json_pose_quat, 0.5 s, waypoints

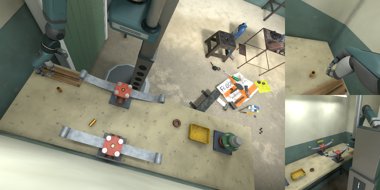R 355 467 151, -10 12 -99, 72 69 1, 4, tips 15 33 124, 15 61 125, 6 44 65. Base. Camera -61 741 866, -9 -41 -91, -95 -24 21
{"arm": {"position": [0.355, 0.467, 0.151], "rotation": [0.071, -0.392, -0.917, -0.034], "gripper": 0.004, "thumb": [0.015, 0.033, 0.124], "index": [0.015, 0.061, 0.125], "middle": [0.006, 0.044, 0.065]}, "base": [0.000, 0.000, 0.000]}

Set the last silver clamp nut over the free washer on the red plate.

{"arm": {"position": [0.251, 0.443, 0.229], "rotation": [0.076, -0.324, -0.943, -0.025], "gripper": 0.000, "thumb": [0.016, 0.040, 0.122], "index": [0.016, 0.054, 0.123], "middle": [0.006, 0.045, 0.065]}}
